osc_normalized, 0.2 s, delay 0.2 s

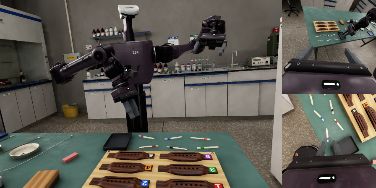R 533 10 97, 26 33 -91, 83 -56 3, 24. L 378 376 326, 61 -54 -58, -55 -81 18, 110. Camera 1221 40 314, -98 1 -19, 2 100 -8

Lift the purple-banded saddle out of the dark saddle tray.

[0.025, 0.039, -0.108, -0.014, 0.017, 0.002, 0.55, 0.001, 0.000, 0.000, 0.000, 0.000, 0.000, -1.00]
